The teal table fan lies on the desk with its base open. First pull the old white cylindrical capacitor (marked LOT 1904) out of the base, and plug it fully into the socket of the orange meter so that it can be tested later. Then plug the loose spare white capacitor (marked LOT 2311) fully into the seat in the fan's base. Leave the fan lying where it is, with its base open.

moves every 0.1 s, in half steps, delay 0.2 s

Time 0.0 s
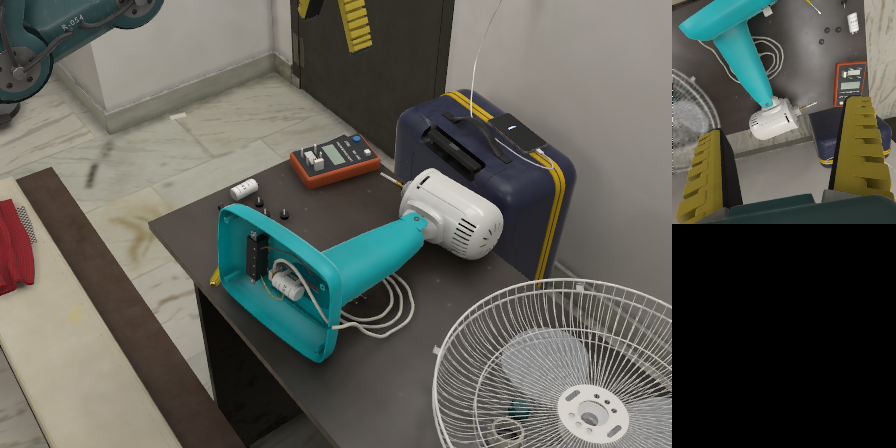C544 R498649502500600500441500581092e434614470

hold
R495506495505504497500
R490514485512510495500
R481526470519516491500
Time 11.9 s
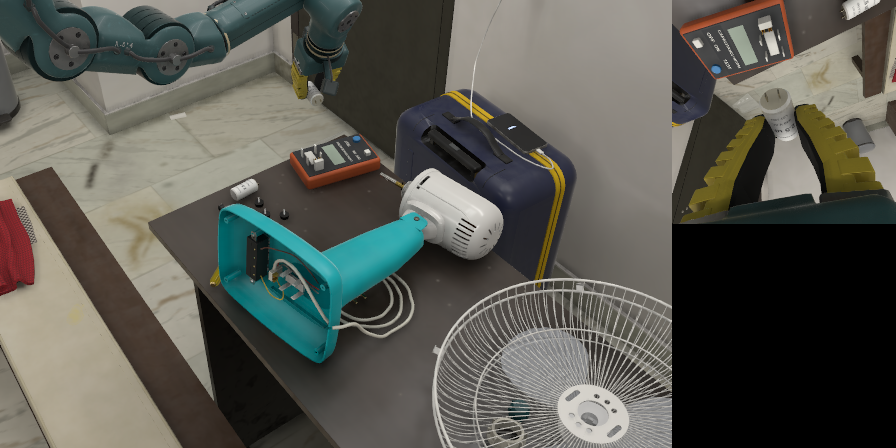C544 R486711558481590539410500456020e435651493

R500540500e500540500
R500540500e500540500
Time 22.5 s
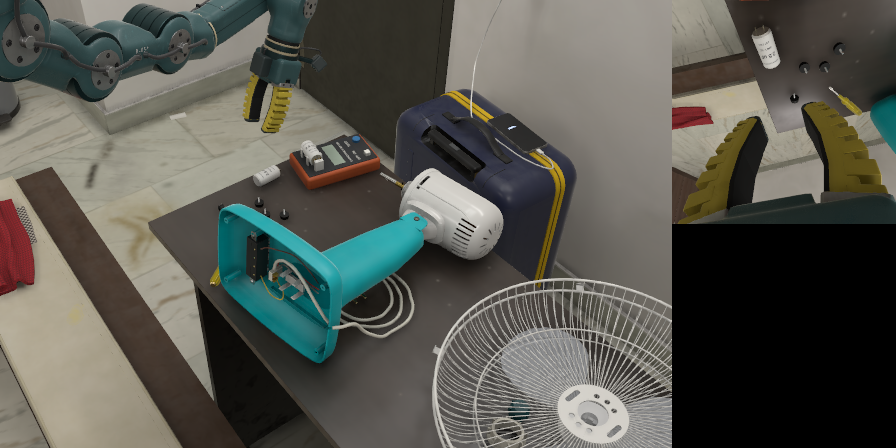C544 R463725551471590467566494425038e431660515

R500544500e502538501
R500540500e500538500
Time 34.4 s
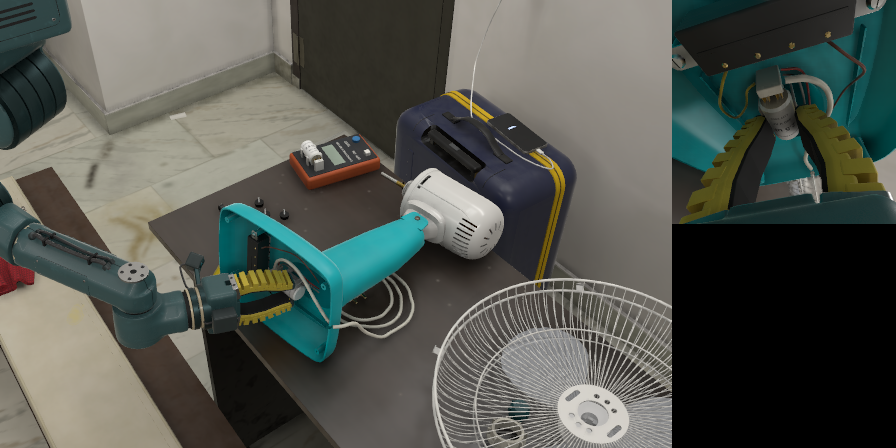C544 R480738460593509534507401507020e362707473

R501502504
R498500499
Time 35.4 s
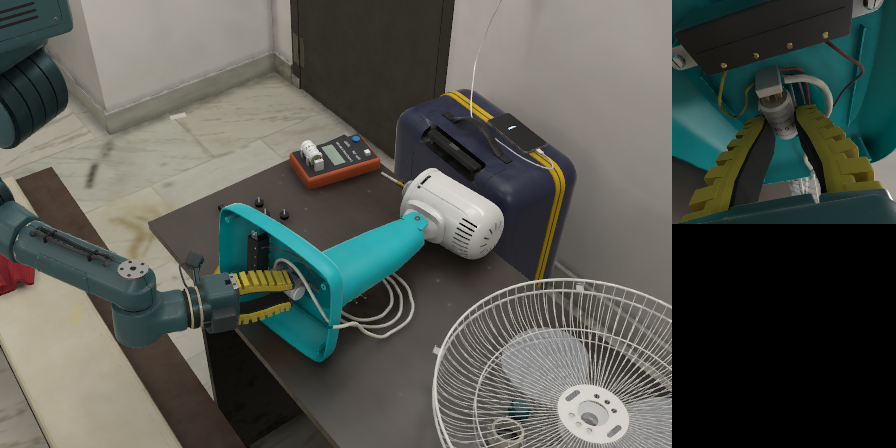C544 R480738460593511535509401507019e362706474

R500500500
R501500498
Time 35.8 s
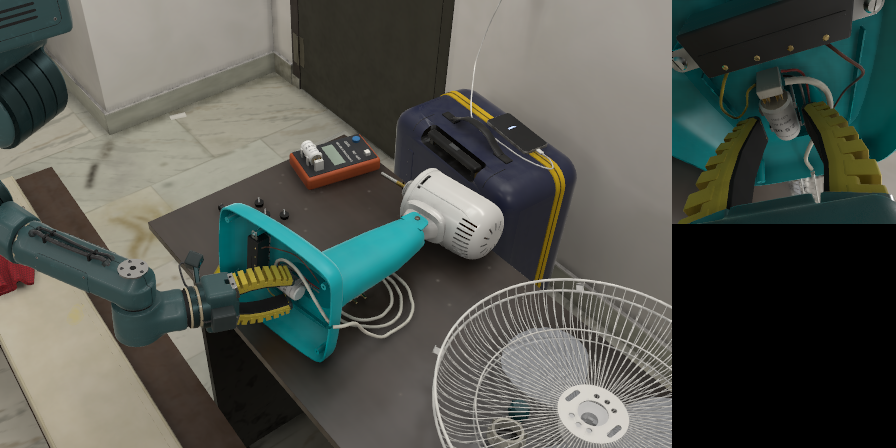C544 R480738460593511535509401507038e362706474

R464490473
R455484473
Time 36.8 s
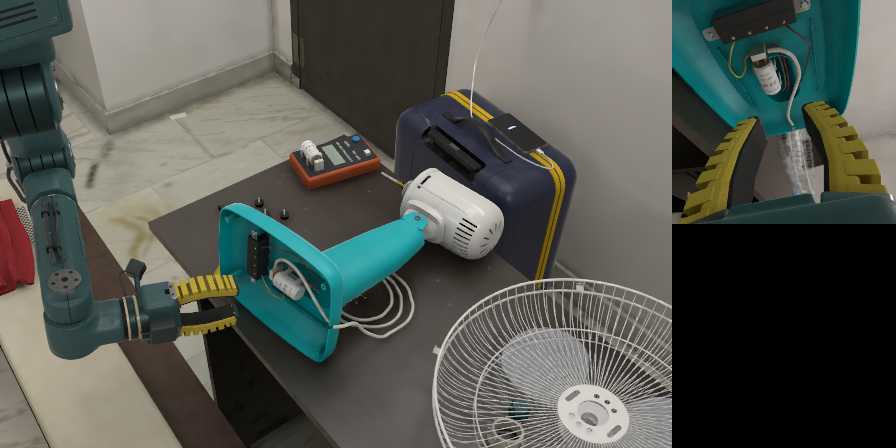C544 R459730448593511534509401507038e385703499

hold
hold
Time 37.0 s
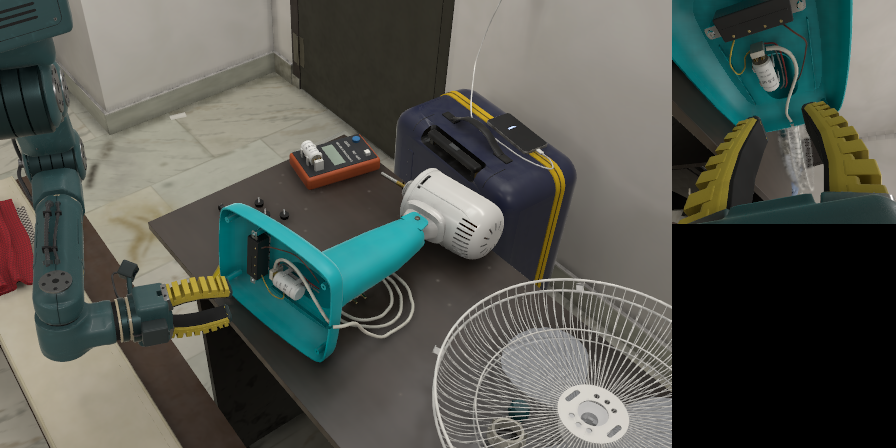C544 R458730447593511534509401507038e387704499

hold
hold
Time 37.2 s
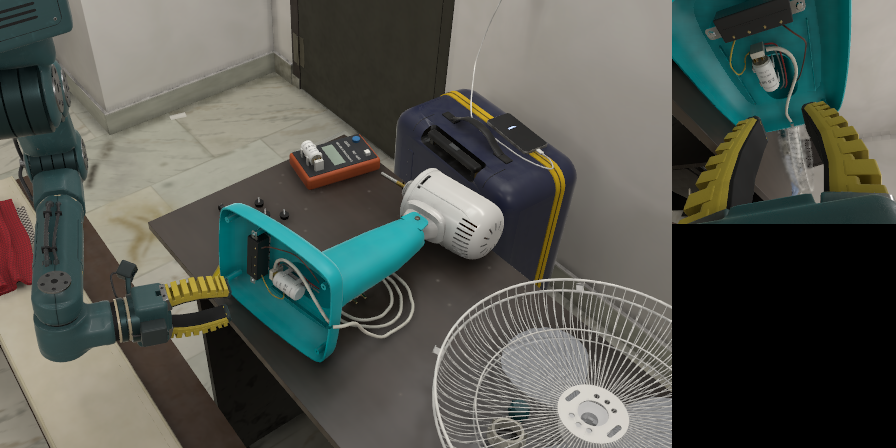C544 R458730447593511534509401507038e387704499

hold
hold
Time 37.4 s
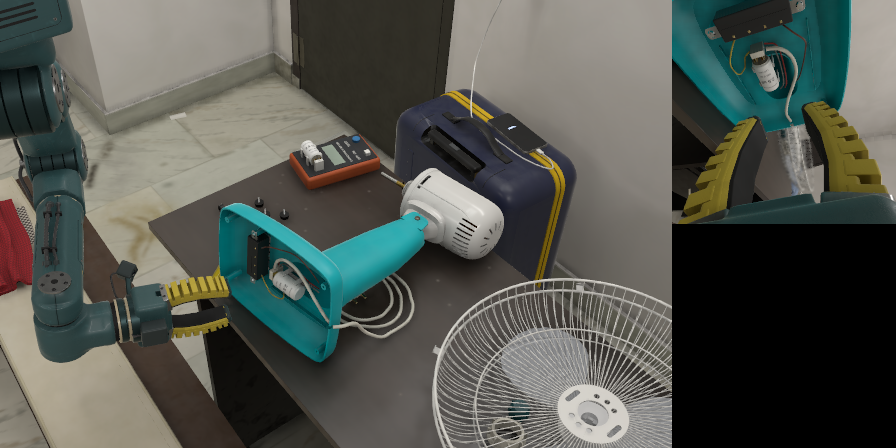C544 R458730447593511535509401507038e387704499

hold
hold
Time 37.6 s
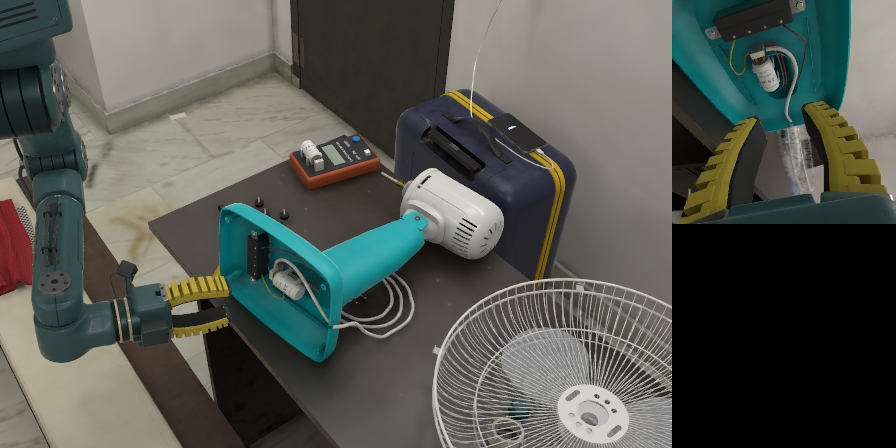C544 R458730447593511535509401507038e387704499

hold
hold
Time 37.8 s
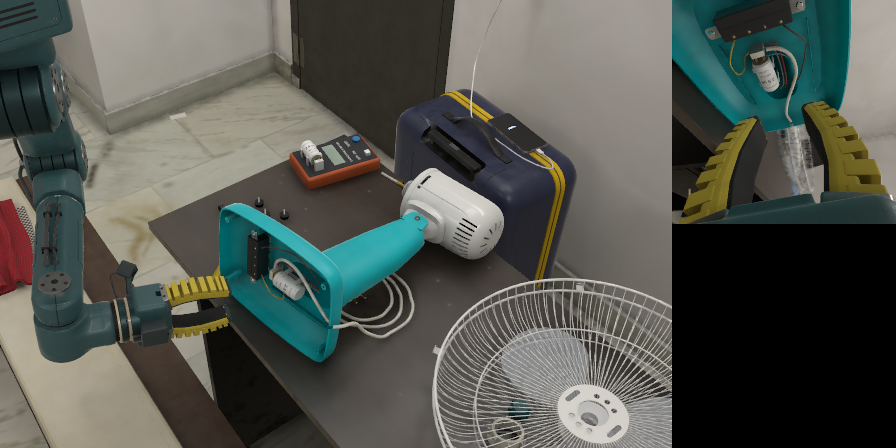C544 R458730447593511535509401507038e387704499

hold
hold
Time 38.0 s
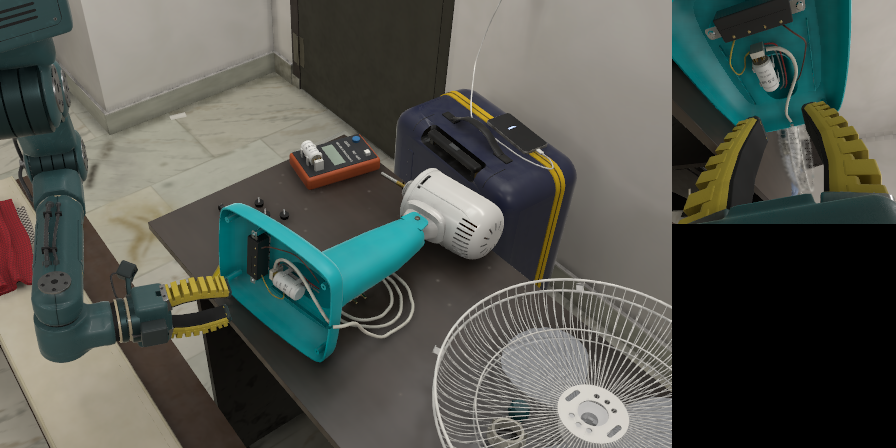C544 R458730447593511535509401507038e387704499

done
